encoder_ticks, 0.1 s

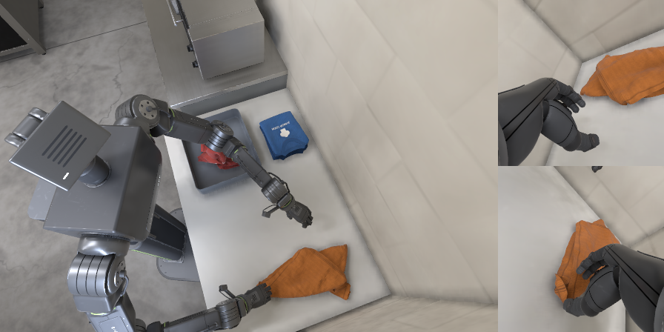R joints -7 37 -19 98 43 -38 -15, 427 -239 55, 6 4 -100, 86 50 7, 41, tips 13 12 104, 18 66 105, 4 66 105, -11 66 102, -23 68 92. L joints 35 17 -53 83 22 -53 24, 568 15 151, 9 -5 -99, -88 46 -10, 44, tips 13 -11 104, 18 -68 105, 3 -67 105, -11 -68 102, -23 -70 92. Torso joints 899. Base. Camera 450 -215 1208, -7 39 -92, 100 6 -5
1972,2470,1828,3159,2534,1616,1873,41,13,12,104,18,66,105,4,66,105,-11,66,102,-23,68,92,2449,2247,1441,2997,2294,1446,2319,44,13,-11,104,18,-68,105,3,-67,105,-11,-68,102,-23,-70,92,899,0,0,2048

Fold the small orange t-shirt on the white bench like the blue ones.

1978,2455,1816,3131,2523,1627,1865,35,13,16,104,18,64,105,4,65,105,-11,62,102,-23,64,92,2449,2247,1441,2996,2294,1446,2319,44,12,-10,104,18,-68,106,3,-67,105,-11,-68,102,-23,-70,92,899,0,0,2048
